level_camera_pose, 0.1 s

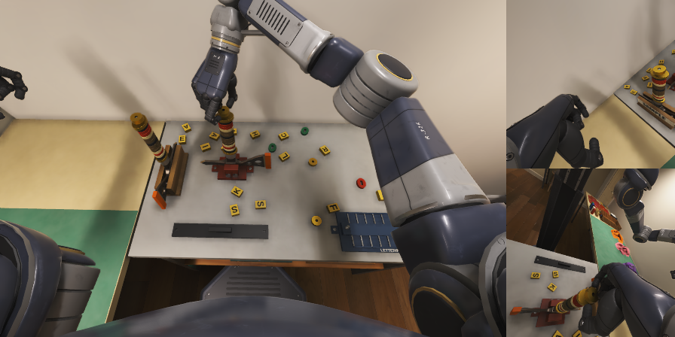R -69 383 368, -1 100 -1, -47 -1 -88, 20, tips 17 22 107, 17 71 108, 7 43 74, -10 40 66, -21 39 59. L -490 326 327, 9 100 -2, -19 0 -98, 26, tips 16 -19 107, 16 -75 108, 6 -44 74, -10 -40 66, -21 -39 59. Base. Head 1 60. Camera 1404, 0 87 50, 100 0 0
R483596342499600499453499412020t500500500i500500500m500500500r500500500l500500500 L377581332509600498481500402026t500500500i500500500m500500500r500500500l500500500 B500500500 E500500

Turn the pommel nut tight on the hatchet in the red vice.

R483596342500600499453499412017t500504500i500496500 L377581332509600499481500402025t500500501
